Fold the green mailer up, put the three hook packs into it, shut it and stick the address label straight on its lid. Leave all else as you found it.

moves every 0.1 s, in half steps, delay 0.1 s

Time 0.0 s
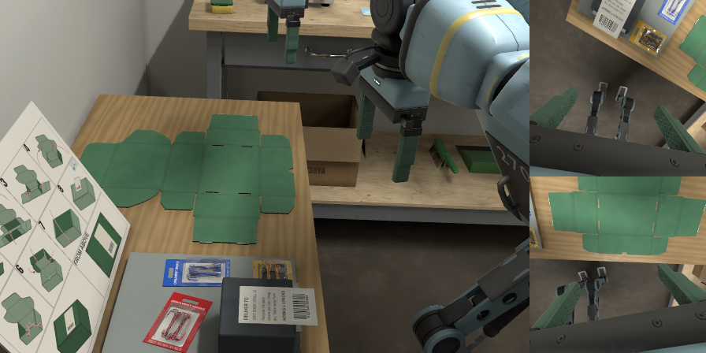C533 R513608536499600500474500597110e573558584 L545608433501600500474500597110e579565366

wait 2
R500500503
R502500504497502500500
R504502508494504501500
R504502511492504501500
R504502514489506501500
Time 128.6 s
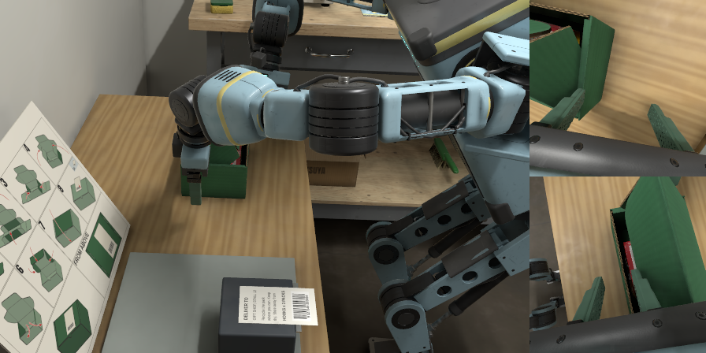C533 R501655544492588453400492504039e530599642 L476667503500596529497529404091e530594437

R499502486469498490500
R497506485467500496500
R496506486466500498500e518542525
R496508489468500497500
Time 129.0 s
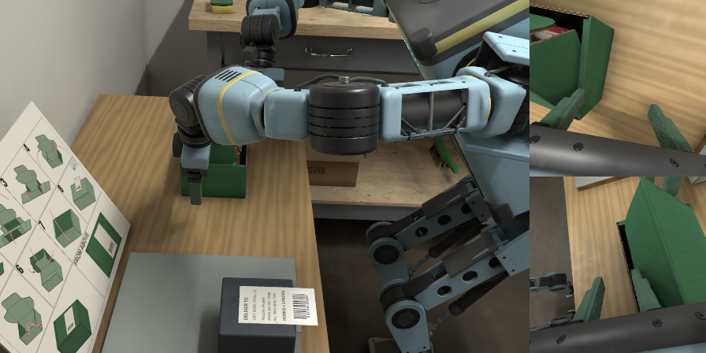C533 R502655541497577436400499504039e533607648 L476667503500596529498529404091e530594437

R499512489473500498500
R502516491480500499500
R502516494
R502518494
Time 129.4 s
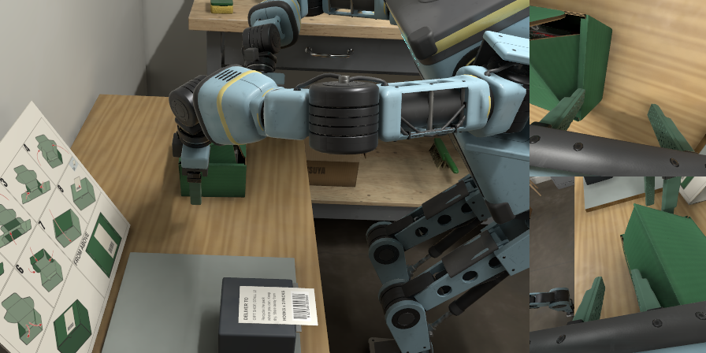C533 R502655540496566425400498504039e536612651 L475667503500596528498528404091e530594437

hold
hold
R501514496
R501510496495500493514
hold
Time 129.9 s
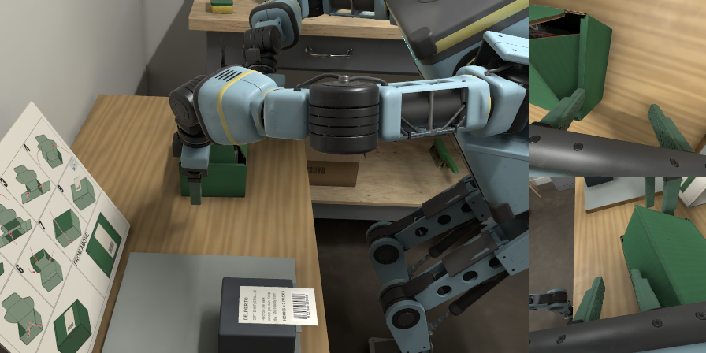C533 R502656540495565425400497504039e536613651 L475667503500596529498528404091e530594437

R498508496497500495500
R495504496
hold
R497508497
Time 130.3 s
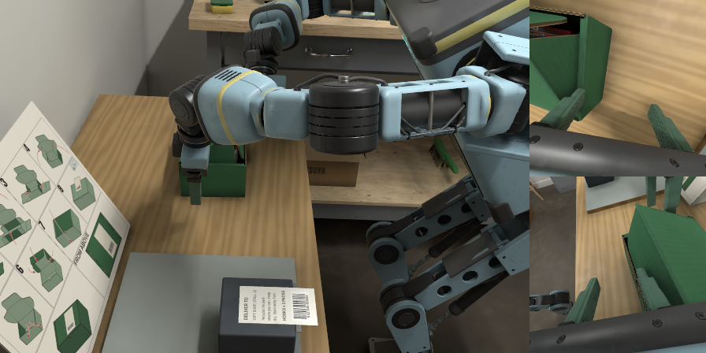C533 R503656540496565424400499504053e536613651 L475667503500596529498529404091e530594437

R497512497
R500514497
R500512497
hold
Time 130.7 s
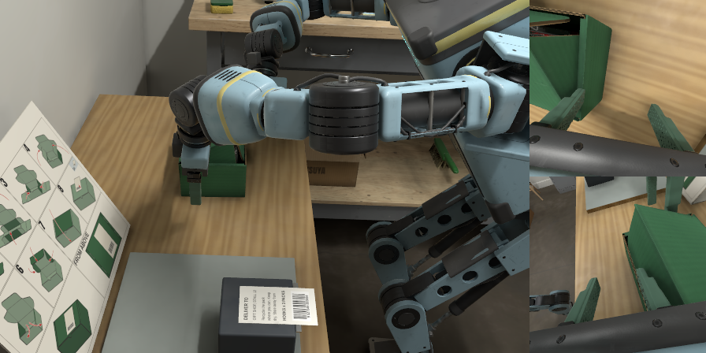C533 R504658540496565424400499505053e537614651 L475667503500596528498528404091e530594437

hold
hold
R496510499
R496512499500498497460
R496510499500498497460
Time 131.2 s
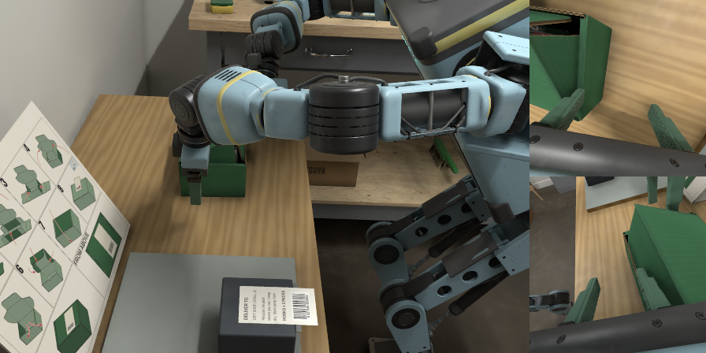C533 R504659540496565424400499505051e537614651 L475667503500596529498529404091e530594437

R497508497498498499460
R497506497498498499470
hold
hold
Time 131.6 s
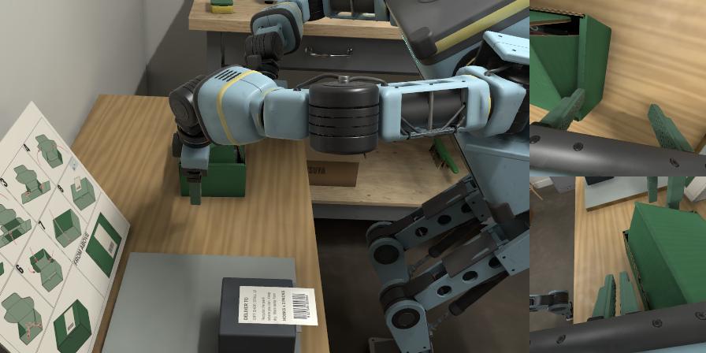C533 R504659540496565424400499505003e537615651 L475667503500596529498529404091e530594437

R496506499500496497500 L502524494
R496518499500492497500 L504498493488496498500
R497532497498488499500 L504466488491492498460
R503538497 L501440470503488503460
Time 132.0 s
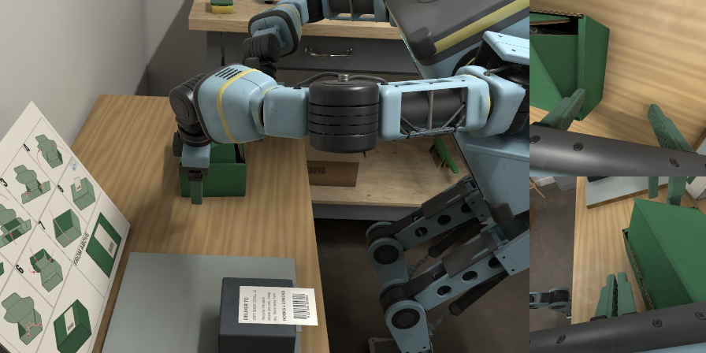C533 R503662539500565424400500500003e536617650 L476665502500597526501526403080e530592437

R506540499e501520493 L505430447516484505460
R503540500e501516496 L514442429523482506466
R501538498 L525456425526482506500
R503530500 L539474426526482506500
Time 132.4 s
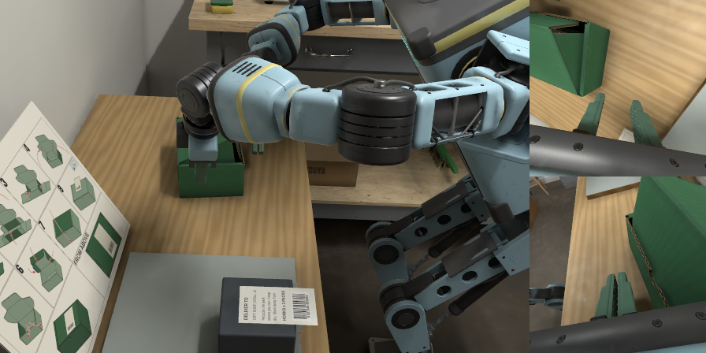C533 R504671539501564424400500499003e537622649 L479652489492591540512541409032e543590420

R503522500 L550486430525484507500
R503520500 L557492427525484507500
R503520500 L555494426526484506500
L554494428526484506500
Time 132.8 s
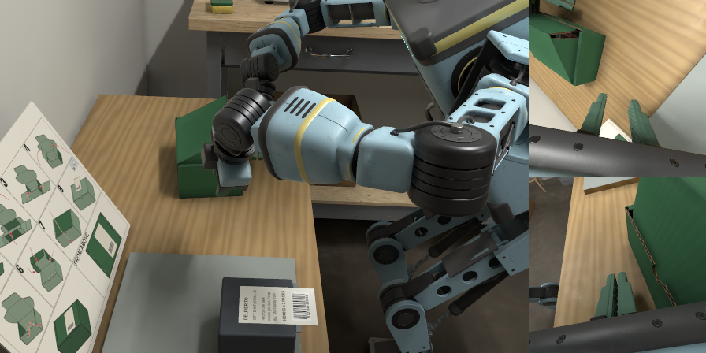C533 R504672539499565424400497499003e537622649 L490649473481582554520558421032e565596403

R506510499498500493517 L554494428526484506500
R506472502498504490500 L554494428525482505500
R505434507500508487500e498460512 L554492428525482505500
R497418510504518488500 L557492427525484507500
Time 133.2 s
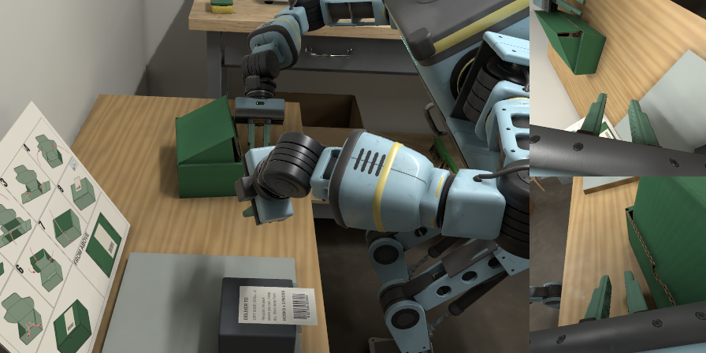C533 R504666540499566425400501502020e537618650 L501647458469569565527572436032e590602395

R493434518511528486500 L558492426525484507500
R489450520513532485500 L555492426526484506500e604522502
R485462521514532486500 L554490428525484505500e596526509
R479472522514532486500 L554490425525484507500e590526514
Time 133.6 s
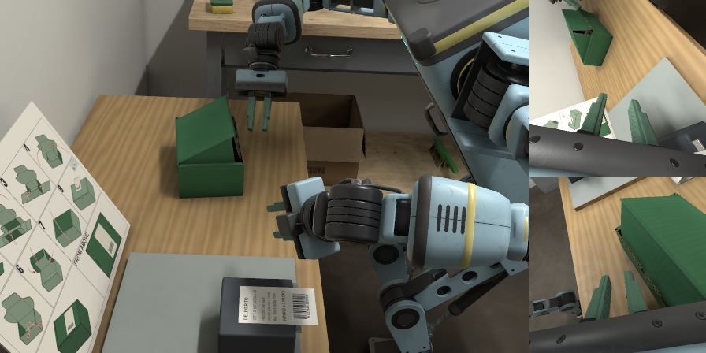C533 R502654544490573432404510524020e536606652 L513645442457555572530584454032e613607395

R478476521514532486500 L556490425525484507500e587528520
R477482522514532486500 L556492425526484506500e578528522
R474486523516532487500 L554490425526484506500e568530524
R471492523516532487500 L555494423526482506500e561532527
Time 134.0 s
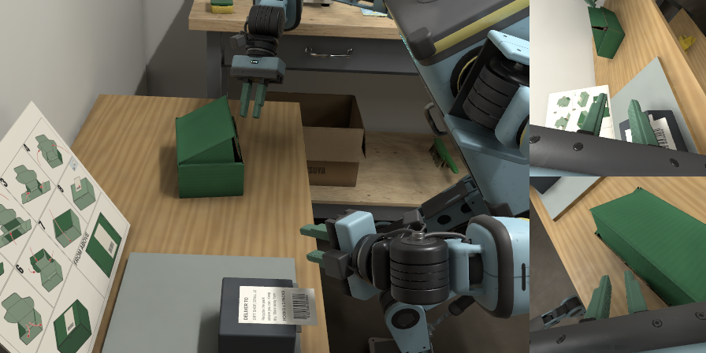C533 R497650549483581444414516548020e535598651 L525643426446538575530592475032e630613399

R469492522516530487500 L553500429525482507500
R471494523514532486500 L537526445525484507500
R472496521514532486500 L517556467523486506500
R469496522516532487500 L494578485516490503500e491538505
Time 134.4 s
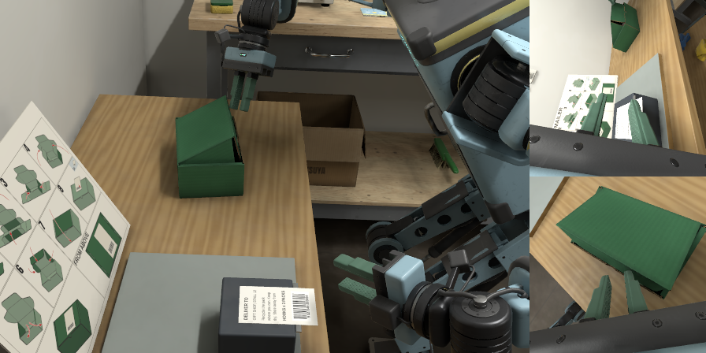C533 R491649554480588457429518568020e533593647 L533648414435521573526596496032e638620404

R468494523516532487500 L481582495e471528494
R471494523514530489500 L484554500500498500500e476506491
R473494524513530487500
R473494524514532486500
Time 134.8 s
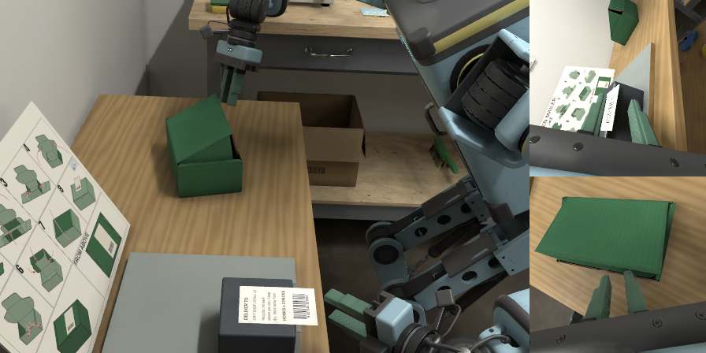C533 R485647559481594471449516584020e531589642 L531659413433519572526597499032e634623403

R471494523516532487500
R472494521516532487500e490478468
R474494523514532486500e489478466
R474492523514532486500
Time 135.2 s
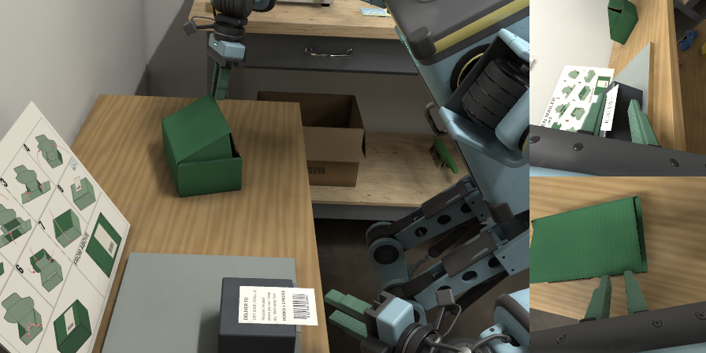C533 R479646564486598486472510595020e529585635 L531659413433519572526597499032e634623403

R474494523516532487500
R472490521514532489500
R476494519513530487500
R487496513509518492500
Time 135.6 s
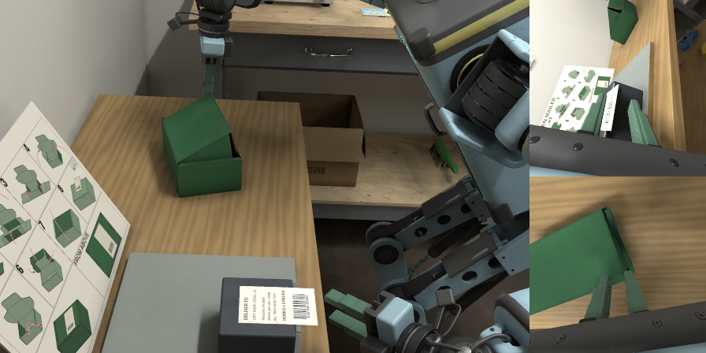C533 R473644568494600498496502600020e526583628 L531659413433519572526597499032e634623403

hold
hold
hold
R500498487500488500494
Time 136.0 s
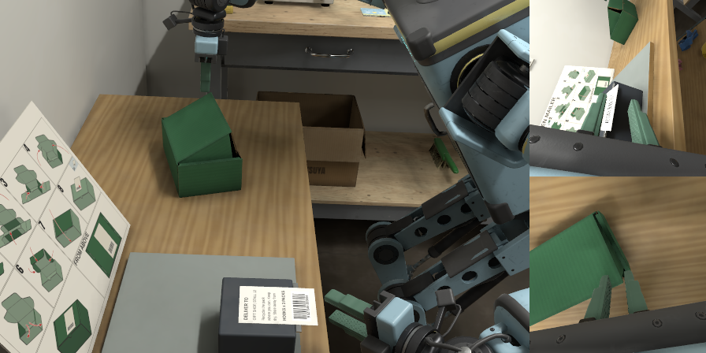C533 R473644569495600500498500600020e526583627 L531659413433519572526597499032e634623403

R501494470500476500500
R506494458500470500500
R507494454500472500500
R510498446500478500500e493494461
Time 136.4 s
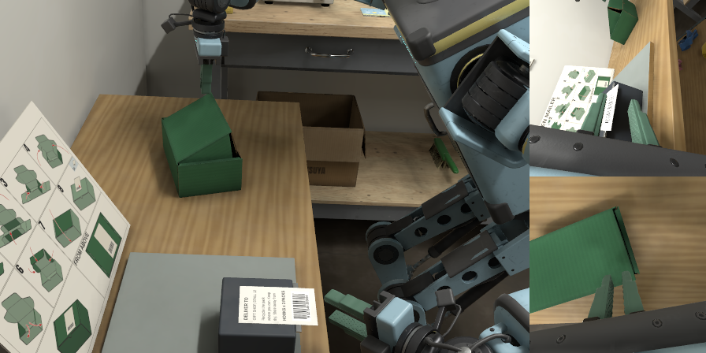C533 R474643561495600499479500598014e524584621 L531659413433519572526597499032e634623403

R515506437500486500500
R518520440
R518536453
R513544475
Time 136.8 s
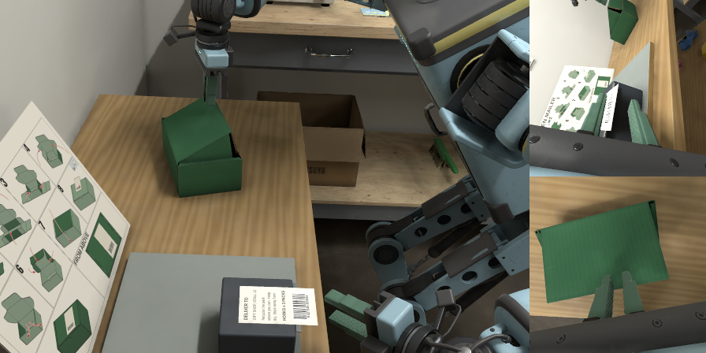C533 R477648548495600499473499596014e523585613 L531659413433519572526597499032e634623403

R509546492
R509548502
R509548505
R506540502e499512504
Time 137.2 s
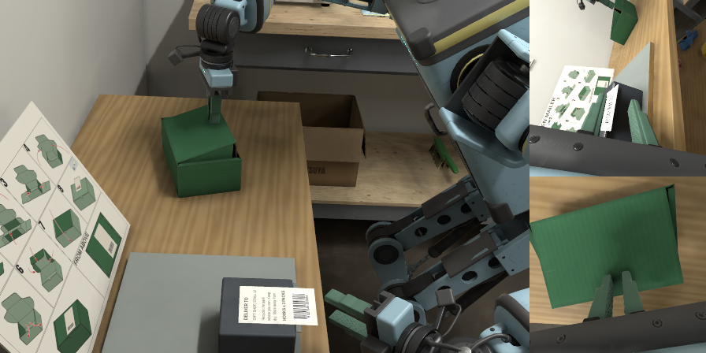C533 R479656548495600499473500596014e522590613 L531659413433519572526597499032e634623403

R506534502
R502528501
R502522501500498500500
R500512500
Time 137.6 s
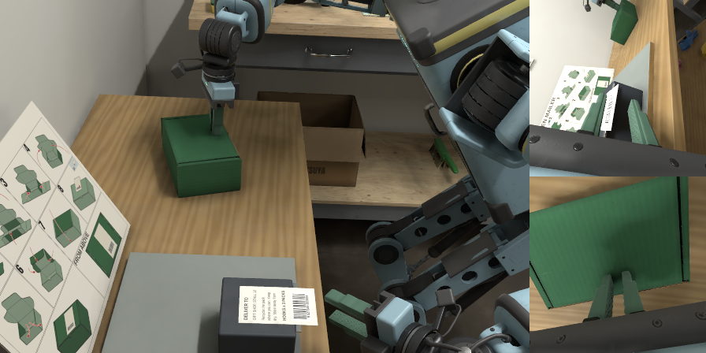C533 R480662549495600499473500596014e522592614 L531659413433519572526597499032e634623403

R496500502500500500506
R487472510
R472444518
R457444534
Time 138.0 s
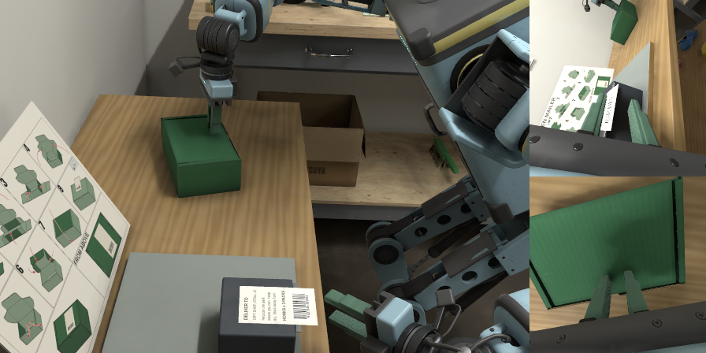C533 R477657551495600499472500596020e522590614 L531659413433519572526597499032e634623403

R445456545
R440466552e503492505
R439466553e501492498
R439466553e502492494
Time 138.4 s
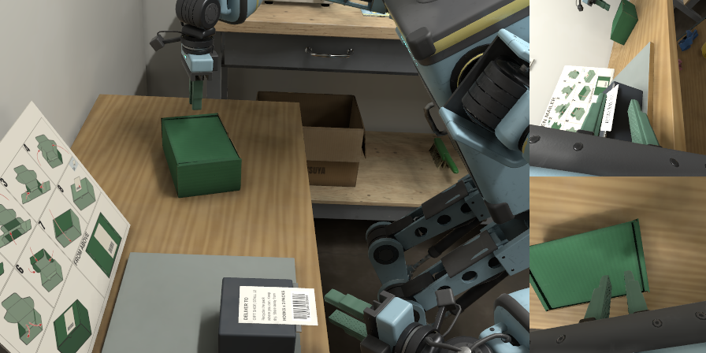C533 R465648561495600499473500596020e522588615 L531659413433519572526597499032e634623403

R442468548
R463480529
hold
hold
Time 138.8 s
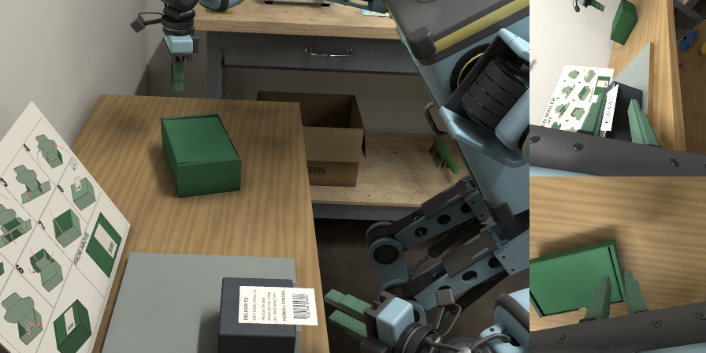C533 R457644568496600499472500596020e522588613 L531659413433519572526597499032e634623403

R500500500
L497500500
L484502500e482492490
L469504500502502501500e466482482
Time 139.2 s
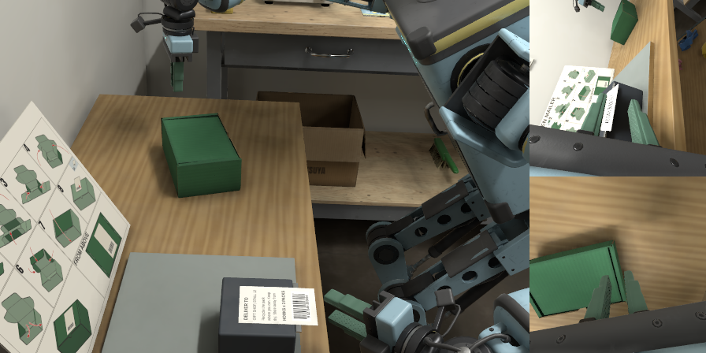C533 R457644568495600499473500596020e522588613 L529659413433519572526597499032e632622402

L463502501e460476480
L464502499e463474482
L479500501
hold
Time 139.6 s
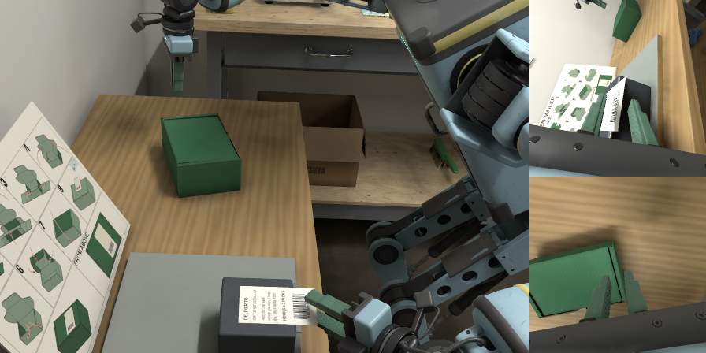C533 R457644568495600499473500596020e522588613 L523660413434518573526597499032e624618398

hold
L500500500500500500468
hold
hold
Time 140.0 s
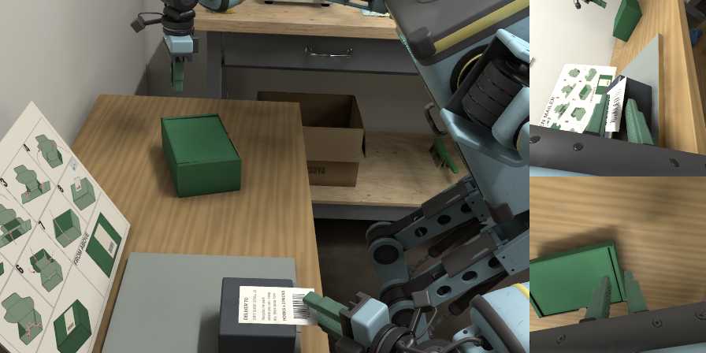C533 R457644568495600499473500596020e522588613 L522660413434518573526597500010e624618398

hold
L501502498
L501496498
L500482500
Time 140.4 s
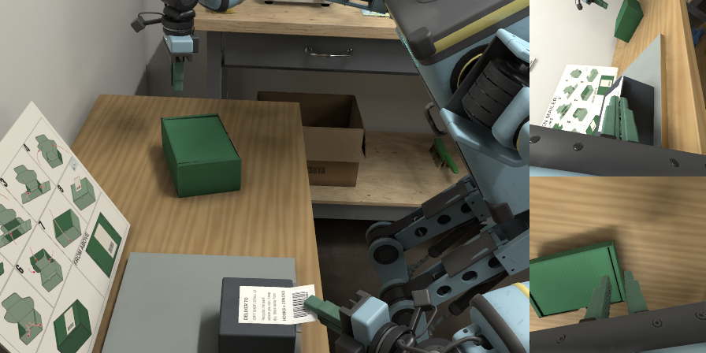C533 R457644568495600499473500596020e522588613 L522659413433517573525597500000e625618398

L497460500
L493442499
L490428500
L489426501e507490501
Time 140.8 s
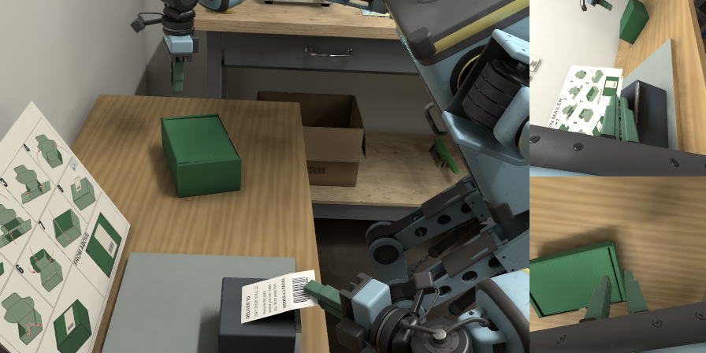C533 R457644568495600499473500596020e522588613 L521647413433518572526597499000e627614398

L492452501
hold
hold
hold
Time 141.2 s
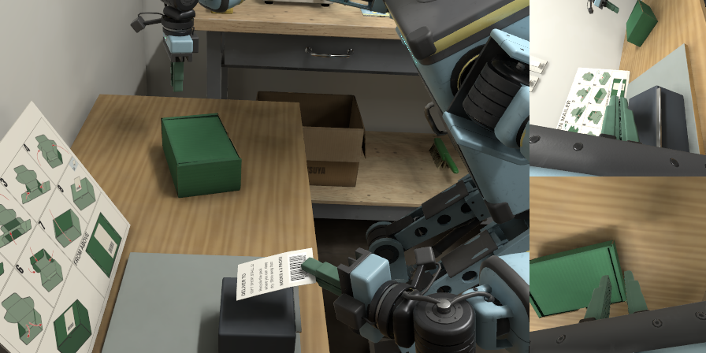C533 R457644568495600499473500596020e522588613 L520641413434518572526597499000e627614398

L488500540500496500500
L477500579500494500500
L473498597500494500500
L473498597500494500500e496502499
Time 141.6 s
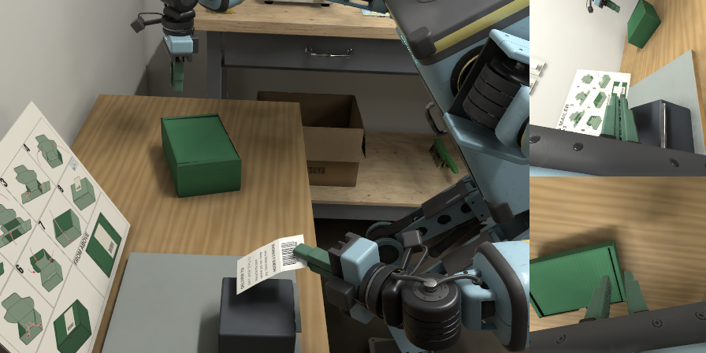C533 R457644568495600499473500596020e522588613 L516641427431518570526597500000e628613399

L473500597500494500500e490504497
L471498595500494500500
L473498597500494500500
L473498597500494500500
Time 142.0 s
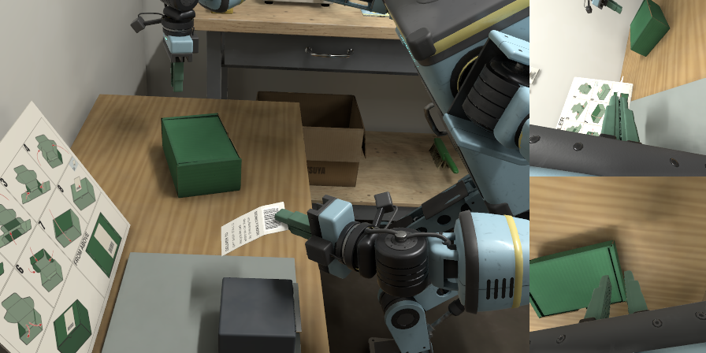C533 R457644568495600499473500596020e522588613 L510641448428518567526597501000e623613397

L473500597500494500500
L473498589500494500500
L482498563
L491500536500498500500
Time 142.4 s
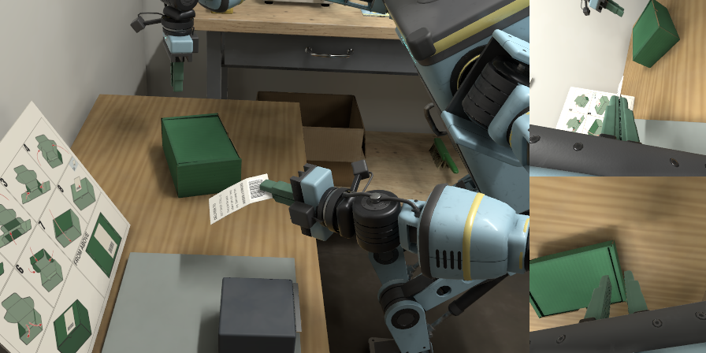C533 R457644568495600499473500596020e522588613 L505640466426518565526596502000e612612395

L495500522500498500500
L494500521
L494502521
L494502521500498500500
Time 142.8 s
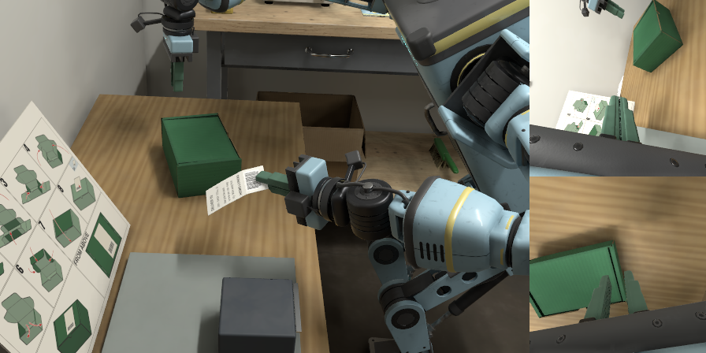C533 R457644568495600499473500596020e522588613 L504640470425518564526596503000e608613395

L494500521
L494500521498498499500e474484497
L493498525499498502500e458466497
L484498554500496503500
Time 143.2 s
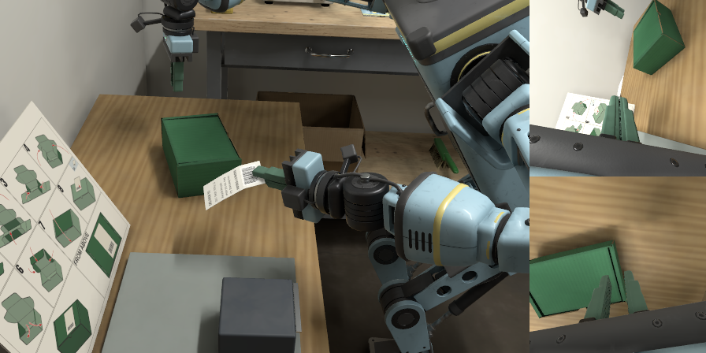C533 R457644568495600499473500596020e522588613 L503641474424520562527596502000e604611394

L475492588503496503500
L472492607503496503500
L470500600500494500500
Re499500502 L473500597500494500500e382514543
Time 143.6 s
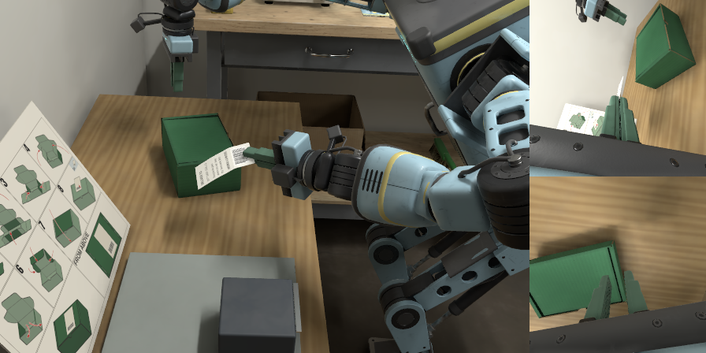C533 R457644568495600499473500596020e522588613 L496640496422518560525597504000e572595400

L473498597500494500500e397542547
L472498601500492500500e385532568
L472496601500494500500e385500581
L473498597500494500500e395494590
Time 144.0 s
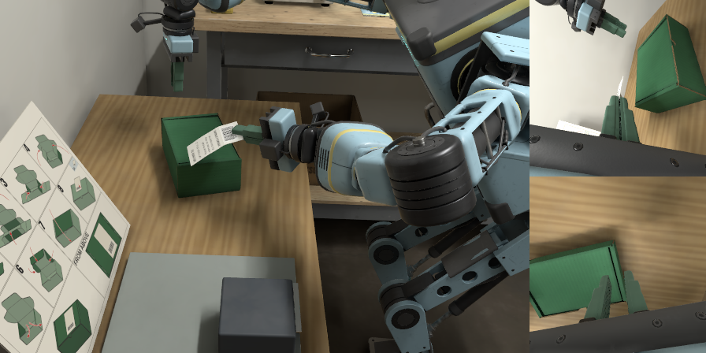C533 R457644568495600499473500596020e522588613 L491640514419518556526597505000e549600413

L474500595500494500500e407502595
L471506595500494500500e416506602
R500500497 L470510594500494500500e428508604
R502508481 L472518591500494500500e441516601
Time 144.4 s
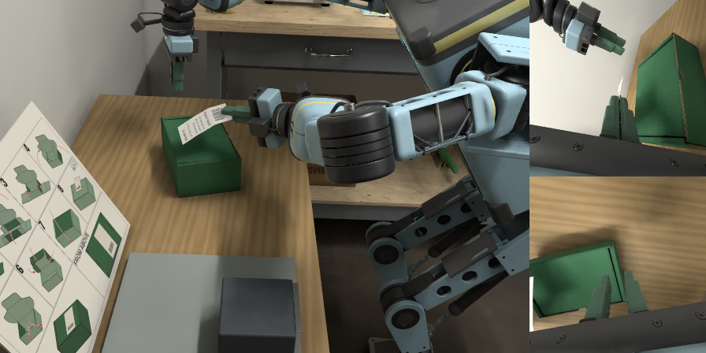C533 R457644568495600499473500596020e522588613 L485641534417519553526596506000e531600435

R504514460 L473528589500494500500e451526602
R506518448 L480550572500494500500e466544583
R507518447 L489566551e481554562
R507520447 L500558526e492546538
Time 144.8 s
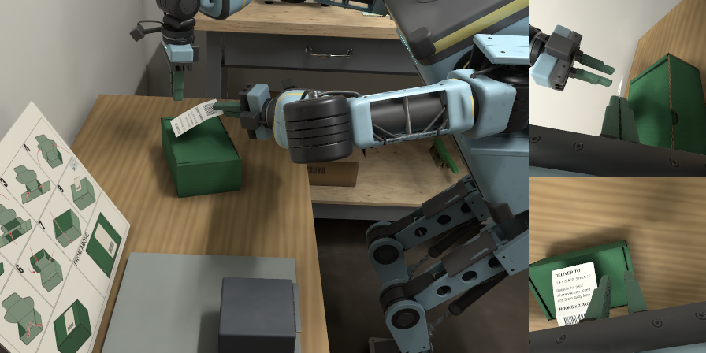C533 R458648558496600499473500596020e521590606 L481651550415519549525596507000e523609453

R507518447 L505536509e499526514
R507518447 L509524502e501518508
R505518450 L507518501
R504512467 L503510500
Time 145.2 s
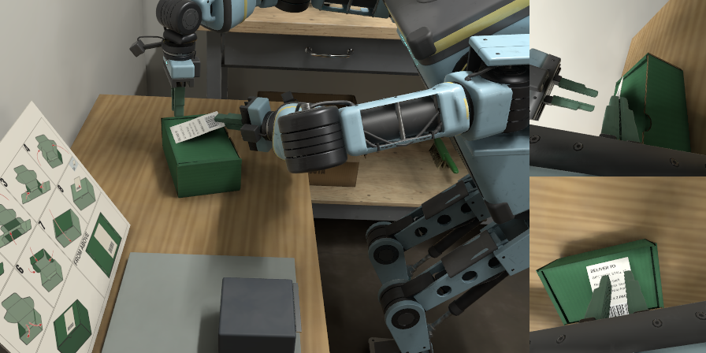C533 R459652547496600499473500596020e521593596 L482657552415519549525597507000e523613455

R503504487
hold
hold
R523518506499500502494 L497500497
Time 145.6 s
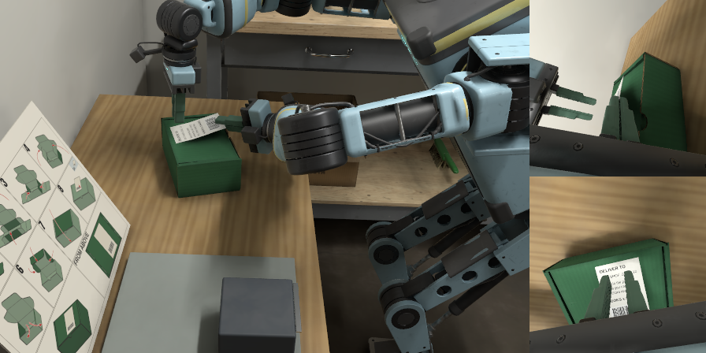C533 R460652546495600499473500596020e521593595 L482657552415519549525596507000e523614455

R546534510 L495500496
R544538513 L494500498500502500500
R526532509
R512528502
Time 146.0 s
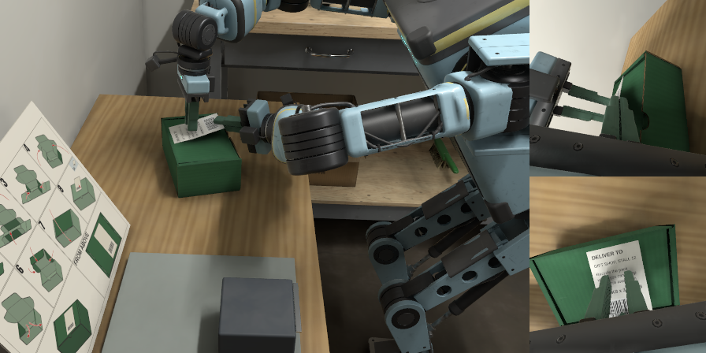C533 R467659547494600498473500596020e521594606 L481657551415519550525596507000e523613454

R504524501e498506499 L498500499
R502524501
R502524501501500498500
R502524501
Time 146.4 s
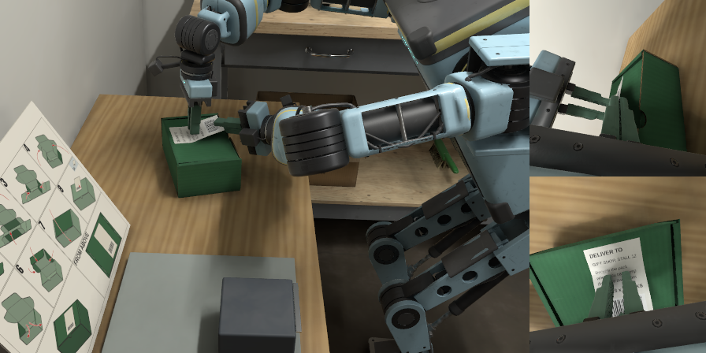C533 R468660547494600498473500596014e521594605 L482659551416520551527596507000e523614454

L496492499499498504512
L496486499
L502484501
L529490508500502503500
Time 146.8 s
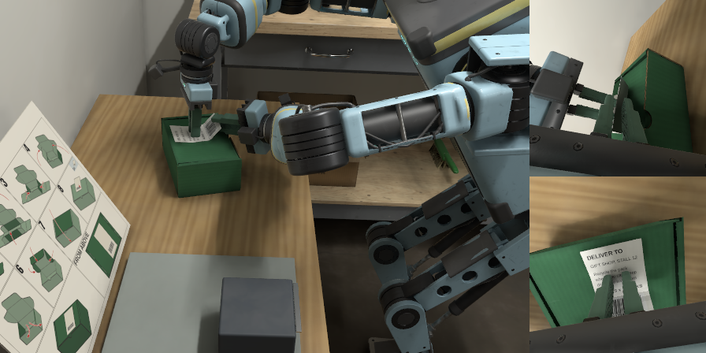C533 R468662547495600499473500596014e521595605 L481657551415519549526596507013e523613454

L554494516502502501500e497506513
L575504522504502488500e496510520
R496510502500500500506 L573526521508500478487e499522517
R494492501 L541546510504498483500
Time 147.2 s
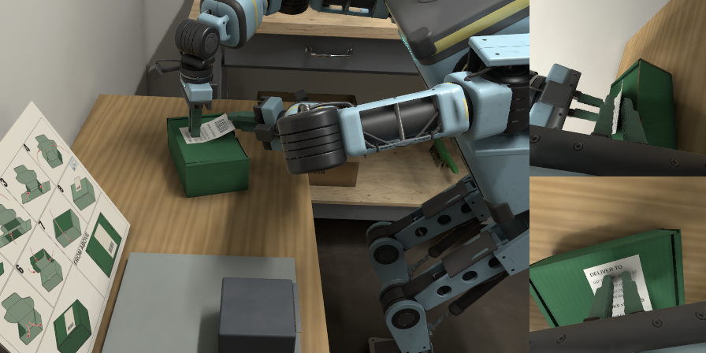C533 R468662547496600499473500596014e521595605 L493659554417524550533594510006e523616457

R487476497 L506554502
R465476489 L487540497
R449490484 L484520495
R459508487 L482508493
